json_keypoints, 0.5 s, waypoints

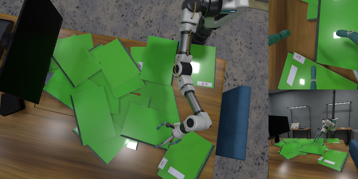R 836 -374 147, 29 -49 -82, -59 59 -55, 126, tips 0 -69 200, 60 35 199, -60 35 200. Base. Camera 841 -551 1418, -25 0 -97, -1 100 1
{"arm": {"points": [801.2, -315.3, 246.0, 879.0, -416.5, 187.5, 792.3, -331.0, 106.7], "thumb": [0.0, -69.4, 199.7], "index": [60.2, 35.3, 199.5], "middle": [-59.6, 35.2, 200.0]}, "base": [0.0, 0.0, 0.000]}

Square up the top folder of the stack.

{"arm": {"points": [802.6, -314.0, 191.9, 881.0, -415.6, 134.0, 793.3, -329.9, 52.3], "thumb": [0.0, -69.6, 199.7], "index": [60.1, 35.7, 200.3], "middle": [-59.6, 35.3, 200.0]}, "base": [0.1, 0.0, 0.000]}
